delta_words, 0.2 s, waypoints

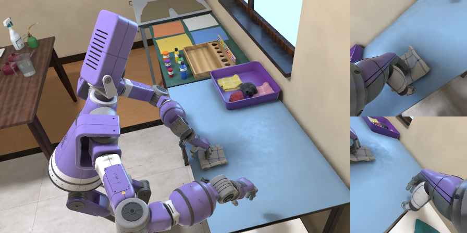R 116 980 617, 3 100 2, 76 -3 65, 37, tips 15 21 124, 21 73 125, 4 73 125, -13 73 122. L -22 1095 931, -14 99 -2, -98 -14 -12, 45, tips 15 -17 124, 21 -77 126, 3 -77 125, -13 -77 122. Base. Camera 1876, -9 66 75, 99 13 0

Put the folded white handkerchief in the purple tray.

R right 0t500500500i500499500m500500500r500499500 L left 18 down 4 near 4 ccw 1 tipleft 1 close 1t500499500i500501500m500500500r500501500 B500500500
